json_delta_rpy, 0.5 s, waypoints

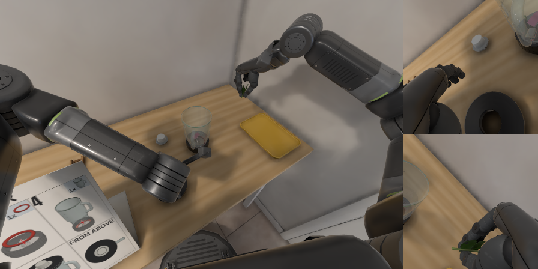R 505 -237 231, 1 -2 -100, 85 53 0, 0, tips 15 36 123, 24 46 124, 6 56 123, -10 43 56, -22 42 51. L 309 58 80, 0 0 -100, -91 -42 0, 96, tips 15 28 113, 21 -122 114, 4 -122 115, -13 -122 111, -28 -117 92. Base. Head -10 49. Camera 73 -15 542, 64 -11 -76, -17 -99 0

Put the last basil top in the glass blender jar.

{"right": {"position": {"x": -20.4, "y": 136.2, "z": -4.6}, "rotation": {"roll": 1.0, "pitch": 0.8, "yaw": -6.0}, "grip": 0.01, "thumb": {"thumb_x": 1.4, "thumb_y": 9.7, "thumb_z": -3.1}, "index": {"index_x": -2.7, "index_y": -6.1, "index_z": -2.6}, "middle": {"middle_x": -0.1, "middle_y": -2.7, "middle_z": -1.1}, "ring": {"ring_x": -0.2, "ring_y": -0.3, "ring_z": 0.3}, "little": {"little_x": 0.6, "little_y": -0.3, "little_z": 0.2}}, "left": {"position": {"x": -1.1, "y": 0.2, "z": 0.1}, "rotation": {"roll": 0.2, "pitch": 0.1, "yaw": -0.5}, "grip": 0.99, "thumb": {"thumb_x": 0.6, "thumb_y": 1.4, "thumb_z": 0.2}, "ring": {"ring_x": 0.4, "ring_y": 0.9, "ring_z": 0.6}, "little": {"little_x": -0.1, "little_y": -0.9, "little_z": 0.0}}, "base": {"forward": -0.1, "left": -0.1, "turn_left": 0.0}}
